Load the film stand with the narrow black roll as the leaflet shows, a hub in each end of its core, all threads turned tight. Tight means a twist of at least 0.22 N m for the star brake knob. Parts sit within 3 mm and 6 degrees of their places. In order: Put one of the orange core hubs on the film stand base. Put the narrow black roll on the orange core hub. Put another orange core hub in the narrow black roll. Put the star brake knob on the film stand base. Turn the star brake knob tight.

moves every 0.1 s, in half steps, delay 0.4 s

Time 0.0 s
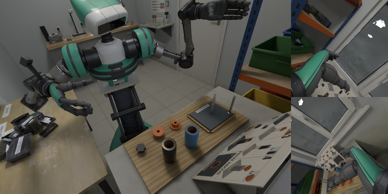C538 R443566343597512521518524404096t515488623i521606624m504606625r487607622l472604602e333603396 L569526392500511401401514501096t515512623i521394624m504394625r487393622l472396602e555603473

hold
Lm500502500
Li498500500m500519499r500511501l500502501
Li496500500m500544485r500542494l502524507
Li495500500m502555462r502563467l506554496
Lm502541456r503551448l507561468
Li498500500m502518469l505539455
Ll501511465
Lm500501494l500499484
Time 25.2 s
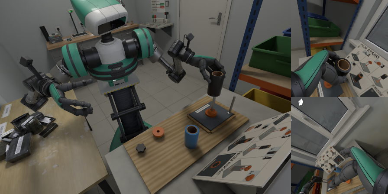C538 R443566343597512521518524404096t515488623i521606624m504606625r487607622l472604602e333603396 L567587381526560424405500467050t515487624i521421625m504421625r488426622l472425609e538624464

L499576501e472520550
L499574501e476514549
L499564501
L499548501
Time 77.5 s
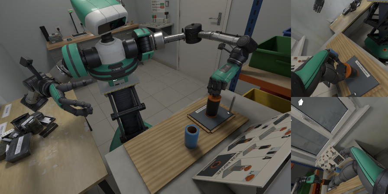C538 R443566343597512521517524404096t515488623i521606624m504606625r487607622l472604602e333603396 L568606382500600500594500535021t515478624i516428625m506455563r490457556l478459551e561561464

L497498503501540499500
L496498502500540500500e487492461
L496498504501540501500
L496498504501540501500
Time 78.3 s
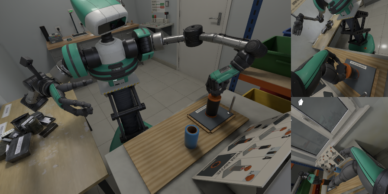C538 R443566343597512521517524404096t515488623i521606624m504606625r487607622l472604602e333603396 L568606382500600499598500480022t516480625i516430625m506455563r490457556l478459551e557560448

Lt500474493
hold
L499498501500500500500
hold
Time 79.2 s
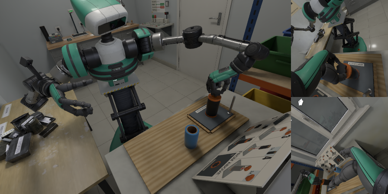C538 R443566343597512521517524404096t515488623i521606624m504606625r487607622l472604602e333603396 L568606382500600499593500463022t518480625i515430625m506455563r490457556l478459551e556560444

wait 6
Lt499485497i502513497
Lt500499500i500501500
Lt500501500i500499500
Lt500501500i500498500
L500500500t500501500i500498500
Lt500502500i500497500
Lt499506500i500492500m500501504r500501502l500501502
Lt498506500i500492500m500501506r500502506l500501503
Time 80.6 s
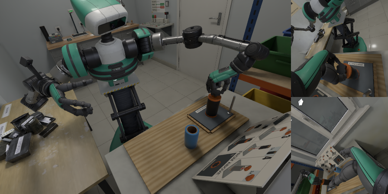C538 R443566343597512521517524404096t515488623i521606624m504606625r487607622l472604602e333603396 L568606382500600499593500463025t518483625i515429626m506455563r490457556l478459551e556560444

Lt498503500m500500506r500501504
Lm500500506r500503504l501501505
Lm500500506r500502504
Ll500500503
Ll500500502
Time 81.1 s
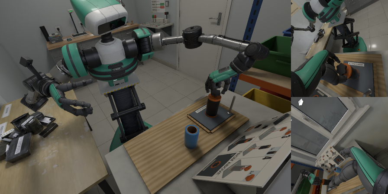C538 R443566343597512521517524404096t515488623i521606624m504606625r487607622l472604602e333603396 L568606382500600499593500463035t517488625i515420626m506456567r490458559l478460553e555560444

Lr500500502
hold
Lr500499501l501500501
Lr500499501
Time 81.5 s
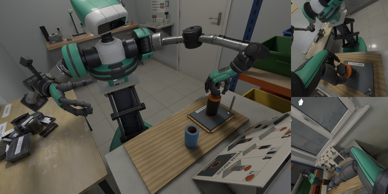C538 R443566343597512521517524404096t515488623i521606624m504606625r487607622l472604602e333603396 L568606382500600499593500463035t516488625i515419626m506456574r490461564l478460558e555560444

L500498500500482500500
L499498501501446499500
L500498503501416499500
L502498504500404500500e530502591
L503498503499402501500
L501500501499402501500
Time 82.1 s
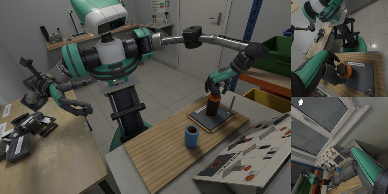C538 R443566343597512521518524404096t515488623i521606624m504606625r487607622l472604602e333603396 L568606382500600499596499471035t516488625i515419626m506456574r490460566l479460560e557560448

L501498499499418501500t499496500i500505500
L500498500497454500500
L500498500t499496500i500505500
Lt500495500i500506500
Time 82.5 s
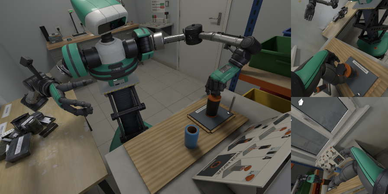C538 R443566343597512521518524404096t515488623i521606624m504606625r487607622l472604602e333603396 L568606383501600501593499537035t516488625i515419626m506456574r490460566l479460560e562562467

Li500506500
Lt500495500i500503500
Lt500495500i500500499
Lt500494499
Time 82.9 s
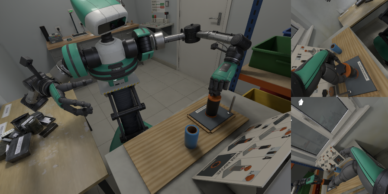C538 R443566343597512521518524404096t515488623i521606624m504606625r487607622l472604602e333603396 L568606382501600500578500562029t515484625i515424626m506456574r490460566l479460560e562563473

Lt500492498i501511498r500500499l500500499
Lt501484496i502521496m500500497r500500497l500500497
Lt502477493i504528492
Lm500500497r500500497
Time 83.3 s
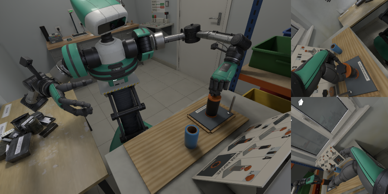C538 R443566343597512521518524404096t515488623i521606624m504606625r487607622l472604602e333603396 L568606382501600500579500562024t515480625i515425625m506456574r490460566l479460560e562563473

Lt502476493m500500497r500500497l501500498
Li503525493m500500497l501499498
Lm500500497r500500497l501499498
Lm500500497r500500497l500500498
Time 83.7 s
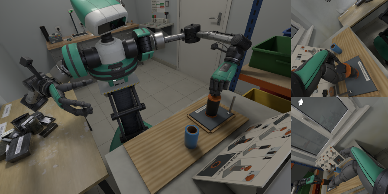C538 R443566343597512521517524404096t515488623i521606624m504606625r487607622l472604602e333603396 L568606382501600500579500562021t515478624i515428625m507456571r490460563l479460557e562563473

hold
L500498500500508500500i504526493m500500497r500499497l500500498
L500498500500522500500
L499500501500534500500
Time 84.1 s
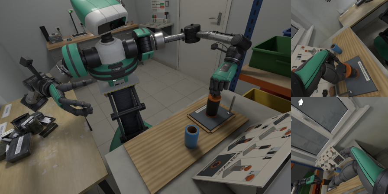C538 R443566343597512521517524404096t515488623i521606624m504606625r487607622l472604602e333603396 L568606382500600500579500562021t515478624i514428625m507456568r490460560l479460554e562563473

L499500501500538500500m500499498r499499499l500499499e497488462
L499498501500538500500
L499498501501540499500
L497500503503540500500t499476493r500498499l500499499
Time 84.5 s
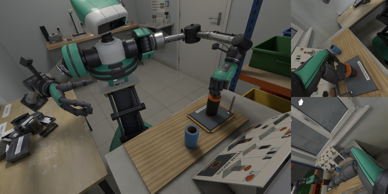C538 R443566343597512521517524404096t515488623i521606624m504606625r487607622l472604602e333603396 L568606382500600500584500554021t517478624i514428625m507456564r490459557l479460552e562563469

L497500503501540501500
L497498503500540500500
L497498503500540500500
L497500503501536499500t497476493
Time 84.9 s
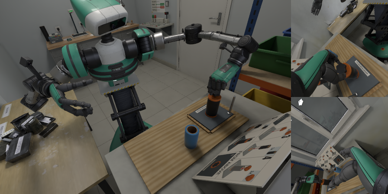C538 R443566343597512521517524404096t515488623i521606624m504606625r487607622l472604602e333603396 L568606382500600500596500529021t518478624i514428625m507455563r490458556l478459552e561561461

L499500504501526499500
L497498506501518499500
L497498506500514500500t495475493
L499500504500514500500
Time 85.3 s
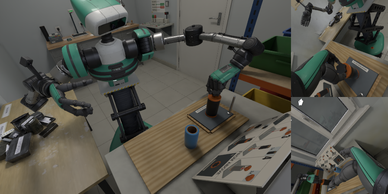C538 R443566343597512521517524404096t515488623i521606624m504606625r487607622l472604602e333603396 L568606382500600499600500502022t518479624i514429625m507455563r490457556l478458551e559561453

L499500504500514500500
L497498506501516499500t494475493
L499498504501516499500
L499500504503516500500e492494485
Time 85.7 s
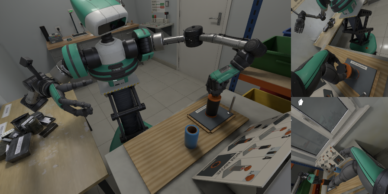C538 R443566343597512521517524404096t515488623i521606624m504606625r487607622l472604602e333603396 L568606382500600499600500491022t519479624i514429625m507455563r490457556l478458551e558561451

L497498506500514500500t493475493i505525492
L499498504500514500500
L499500504500516500500t492475493
L499500504501516499500
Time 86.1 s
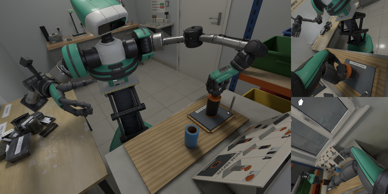C538 R443566343597512521517524404096t515488623i521606624m504606625r487607622l472604602e333603396 L568606382500600499598500481022t519479624i514429625m507455563r490457556l478458551e557561448

L499498504501516499500
L499498504501516499500t491475492
L499500504500516500500
L499498501500498500500
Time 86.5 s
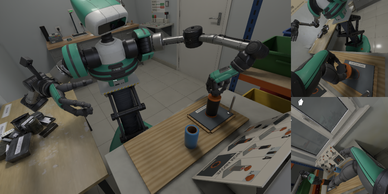C538 R443566343597512521517524404096t515488623i521606624m504606625r487607622l472604602e333603396 L568606382500600499596500472022t519479625i514429625m507455563r490457556l478458551e556560446

L499498501500494500500t490475492
hold
hold
hold
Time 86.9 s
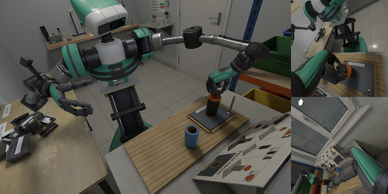C538 R443566343597512521518524404096t515488623i521606624m504606625r487607622l472604602e333603396 L568606382500600500593500464022t519480624i515429625m507455563r490457556l478458551e556560444

Lt495479495i503521494
Lt496491498i501509498
Lt500501500i500499500
hold
Lt500501500i501498500
Lt499501500i501498500
Lt499504500i501495500m500500501
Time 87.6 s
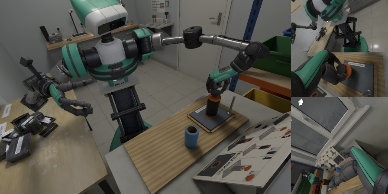C538 R443566343597512521517524404096t515488623i521606624m504606625r487607622l472604602e333603396 L568606382500600500595500468024t518481624i514428625m507455563r490457556l478458551e556561445

Lt498508500i500492500m500501505r500501502l500501501
Lt497506500m500501506r500502506l501502505
Lt498502500m500500506r500502504l501503505
Lm500500506r500502506l501502505
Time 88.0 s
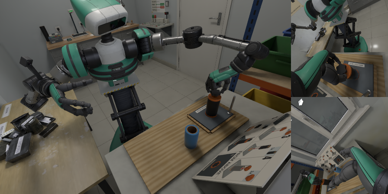C538 R443566343597512521517524404096t515488623i521606624m504606625r487607622l472604602e333603396 L568606382500600500594500467028t518484624i516425625m507455563r490457556l478458551e556561445

Lm500500505r500501505l500500503
Ll500500503
hold
Lm500500501r500500501
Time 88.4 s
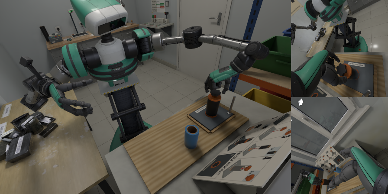C538 R443566343597512521517524404096t515488623i521606624m504606625r487607622l472604602e333603396 L568606382500600500594500467036t516489624i515419625m507456569r490459561l479461555e556561445

L500498500t500501500i500498500r500500501l500500501
L497482503t500504500i500496500
L495460506
L484452520493500493500e514474549
L470458538484500485500e527478591
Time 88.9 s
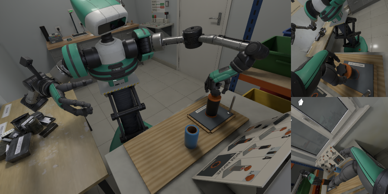C538 R443566343597512521518524404096t515488623i521606624m504606625r487607622l472604602e333603396 L568606382500600500594500467036t515488624i515418625m507456574r490460566l478461559e556561445

L456464555477500481500e528488622
L447468563472500480500
L441474566471500478500
L444474563472500477500
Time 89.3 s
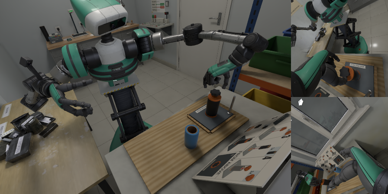C538 R443566343597512521518524404096t515488623i521606624m504606625r487607622l472604602e333603396 L565598386505600495594493467041t515492624i515415625m507456574r490460566l478461559e559557454

L454480552478500482500
L467484538484500488500
L482492522493500493500
L492496509497500497500
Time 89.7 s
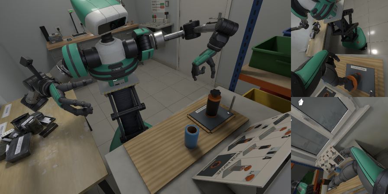C538 R443566343597512521518524404096t515488623i521606624m504606625r487607622l472604602e333603396 L556592397520595477592474470041t515492624i515415625m507456574r490460566l478461559e562558473

hold
hold
hold
hold
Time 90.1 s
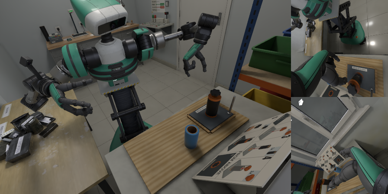C538 R443566343597512521518524404096t515488623i521606624m504606625r487607622l472604602e333603396 L550590403528590468589463473041t515492624i515415625m507456574r490460566l478461559e561563486

hold
hold
hold
hold
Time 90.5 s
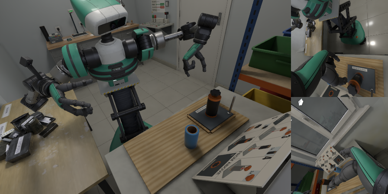C538 R443566343597512521518524404096t515488623i521606624m504606625r487607622l472604602e333603396 L550590403528590468589463473041t515492624i515415625m507456574r490460566l478461559e561563486

hold
hold
hold
hold
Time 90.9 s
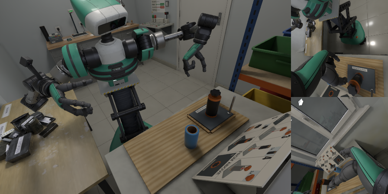C538 R443566343597512521517524404096t515488623i521606624m504606625r487607622l472604602e333603396 L550590403528591468589463473041t515492624i515415625m507456574r490460566l478461559e561563486

done
